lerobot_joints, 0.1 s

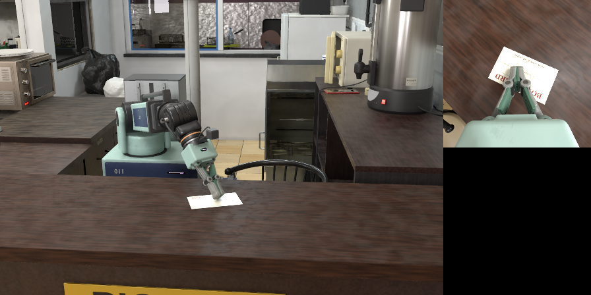R joints -27 103 24 19 13 -63 160, 596 329 306, 48 47 -74, 70 -71 1, 0. Torso joints 685. Base. Camera 1746 466 784, -95 -10 -30, -11 99 -1
{"j1.pos": -27.1, "j2.pos": 102.7, "j3.pos": 24.4, "j4.pos": 19.3, "j5.pos": 12.9, "j6.pos": -62.5, "j7.pos": 160.4, "grip.pos": 0, "t1.pos": 685.3, "forward.pos": 0.0, "left.pos": 0.0, "turn_left.pos": 0.0}

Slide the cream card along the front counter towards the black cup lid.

{"j1.pos": -27.2, "j2.pos": 103.9, "j3.pos": 26.3, "j4.pos": 21.2, "j5.pos": 13.0, "j6.pos": -63.9, "j7.pos": 160.8, "grip.pos": 0, "t1.pos": 685.0, "forward.pos": 0.0, "left.pos": 0.0, "turn_left.pos": 0.0}
